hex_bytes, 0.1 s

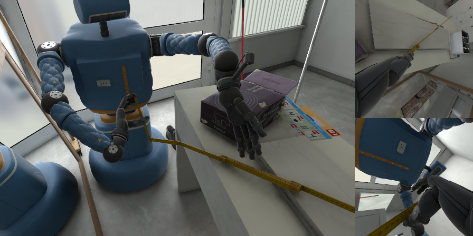R -169 500 796, 71 -2 70, -58 -58 57, 76, tips 15 0 123, 28 93 125, 6 92 125, -17 97 120. L 126 354 438, -43 22 -87, -62 -77 12, 27, tips 58 -103 74, 33 -140 100, 6 -152 101, -22 -144 97. Camera 1264, -1 57 82, 100 2 0

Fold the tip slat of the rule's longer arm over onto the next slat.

7D67F47E97F481A85A3818008008008008008008008008008008008007EE7FA7FE800800800B79800800800800800800800800800800800800
